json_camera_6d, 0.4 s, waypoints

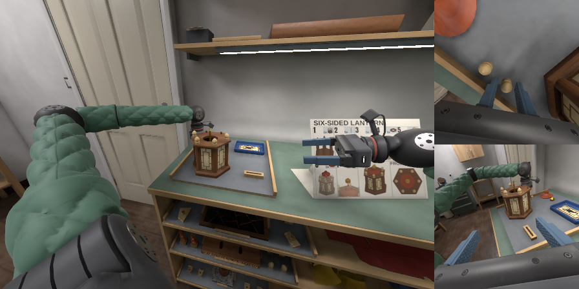R 269 17 430, -86 5 50, 45 -38 81, 110. L -105 30 837, 0 90 43, 29 41 -86, 33. Base. Camera 419, 0 -90 -43
{"right": {"position": [0.269, 0.017, 0.430], "rotation": [-0.230, -0.922, -0.311, 0.449, -0.384, 0.807], "gripper": 0.110}, "left": {"position": [-0.105, 0.030, 0.837], "rotation": [0.957, -0.129, 0.258, 0.289, 0.414, -0.863], "gripper": 0.033}, "base": [0.000, 0.000, 0.000]}

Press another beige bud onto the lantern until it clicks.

{"right": {"position": [0.269, 0.018, 0.430], "rotation": [-0.230, -0.922, -0.312, 0.449, -0.384, 0.807], "gripper": 0.110}, "left": {"position": [-0.105, 0.028, 0.836], "rotation": [0.957, -0.130, 0.258, 0.289, 0.415, -0.863], "gripper": 0.000}, "base": [0.000, 0.000, 0.000]}
